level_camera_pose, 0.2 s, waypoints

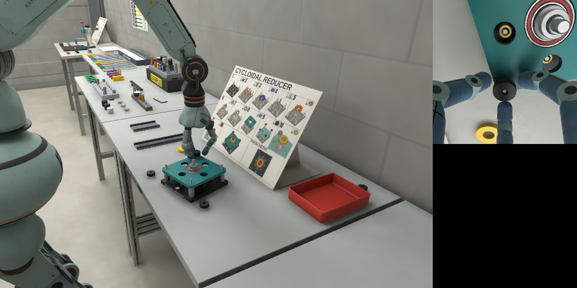R -64 436 894, 0 100 0, -100 0 0, 34, tips 0 -25 146, 21 12 147, -22 13 147. Base. Camera 1305, 0 42 91, 100 0 0
R484609474500600500400500500034t500500500i500500500m500500500 B500500500

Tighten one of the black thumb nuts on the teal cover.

R484609474500600500400500499034m501500500
